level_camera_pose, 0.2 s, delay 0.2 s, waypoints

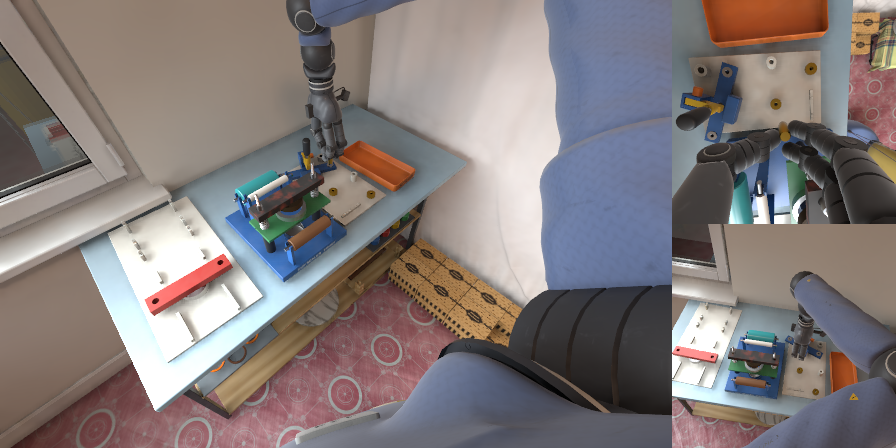R -24 520 721, 7 100 -5, 58 -8 -81, 4, tips 0 -15 176, 15 14 178, -15 8 177. Base. Camera 715, 0 76 65, 100 0 0
R494630430507600495558492419004t500500500i500500500m500500500 B500500500

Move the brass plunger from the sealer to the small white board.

R508659438506600496553493415000t500504499i500496498m500500499
